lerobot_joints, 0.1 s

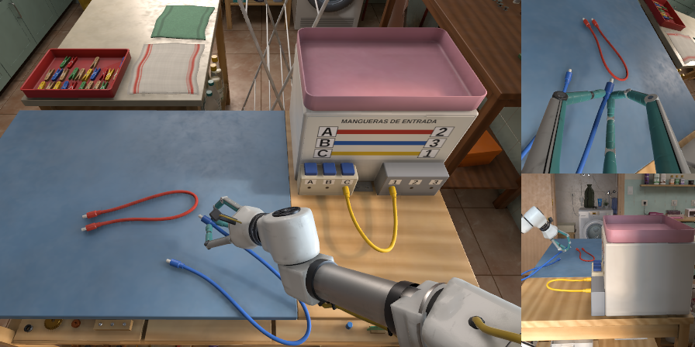R joints 14 127 -39 144 22 5 155, 467 -247 102, 51 50 -70, 70 -72 0, 6, tips 0 -12 197, 6 8 197, 0 7 195. Torso joints 259. Camera 90 -315 771, 61 -7 -79, -12 -99 0
{"j1.pos": 13.6, "j2.pos": 127.2, "j3.pos": -39.3, "j4.pos": 144.2, "j5.pos": 21.6, "j6.pos": 4.7, "j7.pos": 155.3, "grip.pos": 4, "thumb_x.pos": 0.0, "thumb_y.pos": -12.0, "thumb_z.pos": 197.3, "index_x.pos": 6.1, "index_y.pos": 8.0, "index_z.pos": 197.1, "middle_x.pos": -0.4, "middle_y.pos": 6.8, "middle_z.pos": 195.1, "t1.pos": 258.8}

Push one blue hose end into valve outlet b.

{"j1.pos": 23.9, "j2.pos": 127.1, "j3.pos": -50.5, "j4.pos": 145.0, "j5.pos": 23.4, "j6.pos": -0.2, "j7.pos": 156.8, "grip.pos": 26, "thumb_x.pos": 0.0, "thumb_y.pos": 19.0, "thumb_z.pos": 183.3, "index_x.pos": -27.9, "index_y.pos": -16.0, "index_z.pos": 176.1, "middle_x.pos": 27.6, "middle_y.pos": -16.2, "middle_z.pos": 177.1, "t1.pos": 259.0}
